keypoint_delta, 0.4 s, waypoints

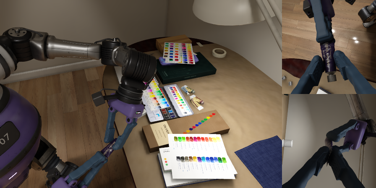R -106 495 293, 67 -27 69, -16 -96 -23, 2. L -72 470 332, -32 83 -45, -73 9 68, 19. Camera 726, 0 67 74, 100 0 0

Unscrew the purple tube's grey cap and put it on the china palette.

R500500501499495499500504501 L500500500489501509511498489
